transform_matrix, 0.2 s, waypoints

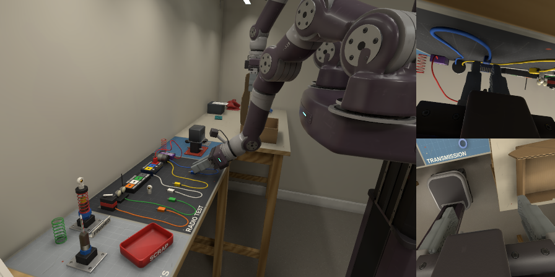R 323 -443 1152, 1 -1 -100, 0 -100 1, 94. L 468 -104 889, 82 9 -56, -11 99 -1, 17. Base. Camera 223 664 1281, 24 -91 -33, -96 -27 4
right matrix: 1.000 0.001 0.007 0.323 0.001 -1.000 -0.006 -0.443 0.007 0.007 -1.000 1.152; gripper: 0.094
left matrix: -0.560 -0.114 0.820 0.468 -0.069 0.993 0.091 -0.104 -0.825 -0.005 -0.565 0.889; gripper: 0.017
base: 0.000 0.000 0.000

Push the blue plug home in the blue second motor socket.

right matrix: 1.000 0.001 0.007 0.322 0.001 -1.000 -0.006 -0.443 0.007 0.006 -1.000 1.152
left matrix: -0.562 -0.105 0.821 0.468 -0.063 0.994 0.084 -0.104 -0.825 -0.004 -0.565 0.880
